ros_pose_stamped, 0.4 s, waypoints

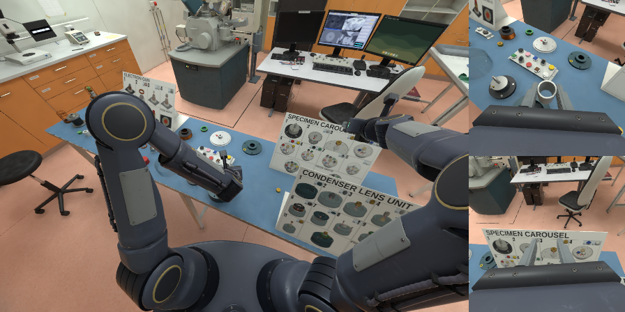R 564 -381 331, 81 -14 -57, -17 -99 0, 40. L 453 86 151, 77 16 -62, 21 -98 0, 36. Base. Camera 49 7 726, 63 7 -77, 11 -99 0
right_pose: {position: {x: 0.5643, y: -0.3812, z: 0.3305}, orientation: {x: 0.883, y: -0.077, z: 0.461, w: 0.038}}
right_gripper: {position: 0.0404}
left_pose: {position: {x: 0.4534, y: 0.0862, z: 0.1510}, orientation: {x: -0.896, y: -0.094, z: -0.432, w: 0.045}}
left_gripper: {position: 0.0356}
base: {forward: 0.0000, left: 0.0000, turn_left: 0.000}

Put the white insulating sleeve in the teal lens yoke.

right_pose: {position: {x: 0.5642, y: -0.3805, z: 0.3308}, orientation: {x: 0.883, y: -0.077, z: 0.461, w: 0.038}}
left_pose: {position: {x: 0.4136, y: 0.1151, z: 0.1331}, orientation: {x: -0.896, y: -0.096, z: -0.431, w: 0.047}}
left_gripper: {position: 0.0257}
